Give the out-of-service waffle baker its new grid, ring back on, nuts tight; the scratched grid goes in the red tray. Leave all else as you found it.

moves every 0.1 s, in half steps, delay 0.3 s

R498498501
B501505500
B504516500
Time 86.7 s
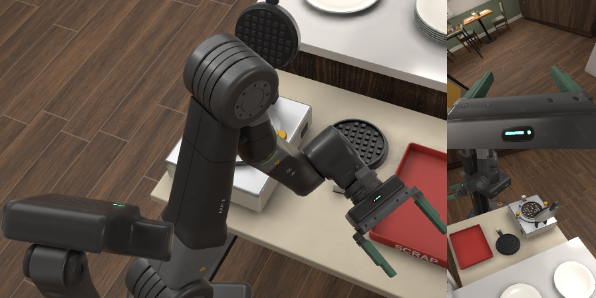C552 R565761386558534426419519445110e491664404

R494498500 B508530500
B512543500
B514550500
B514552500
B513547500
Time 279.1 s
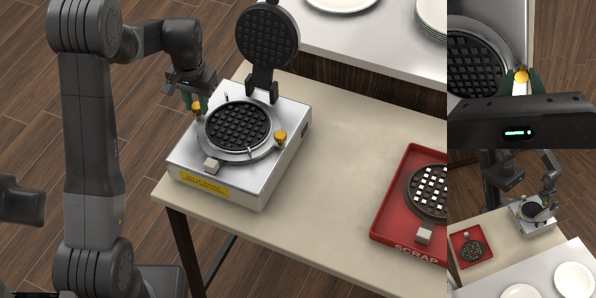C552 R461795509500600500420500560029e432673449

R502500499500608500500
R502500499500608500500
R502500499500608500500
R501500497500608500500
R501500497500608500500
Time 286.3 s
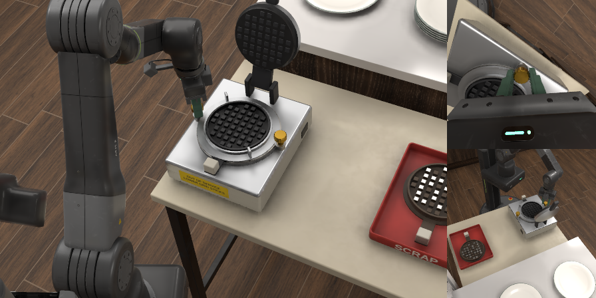C552 R461796509500600500501500600029e432673449

R501498497500608500500
R501498497500608500513
R501498497500608500500
R501498497500602500500
R501498497500564500500
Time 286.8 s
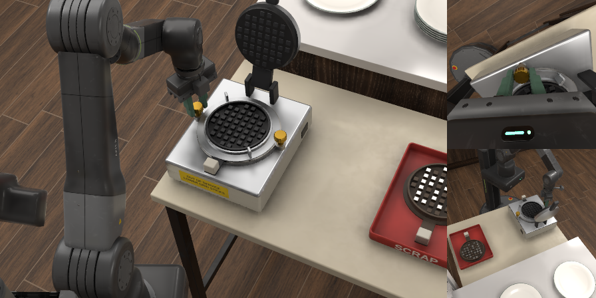C552 R461796510500600500587500550029e433673449

hold
hold
R499500498500500500500
hold
hold
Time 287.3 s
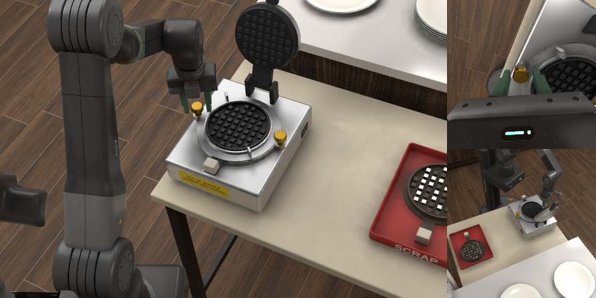C552 R461796509500600500600500503042e433673449

hold
R499498498500454500500
R499498498500408500500
R499498498500392500500
R499498498502392499500
R499498498502392499500
R499498498500392500500
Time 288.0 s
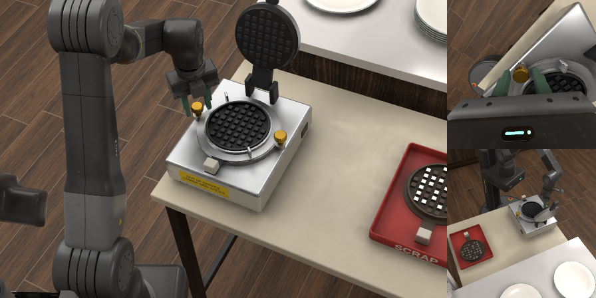C552 R461796509500600500583500555042e433673449

R500500500500392500500
R500500500500392500500
R499498498500392500500
R499498498500392500500
R499498498500392500500
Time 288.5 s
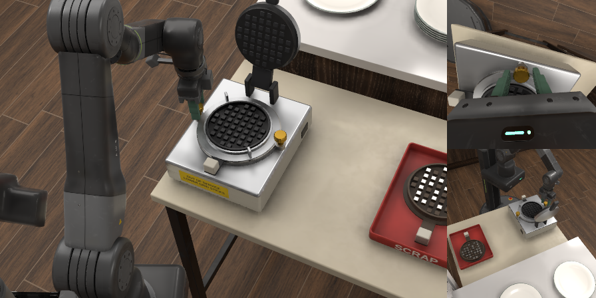C552 R462796510500600500495500600042e433673449

R499498498500392500500
R499498498500392500500
R499498498500390500500
R499500498502390499500
R497500499502392499500
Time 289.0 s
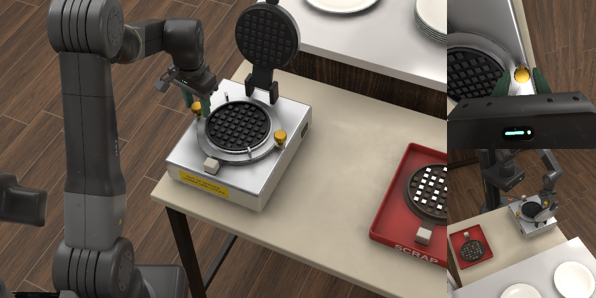C552 R462796509500600500411500546042e433673449

R499498498499392498500
R499498498499392498473
R499498498500392500500
R499498498500400500500
R499498498500438500500
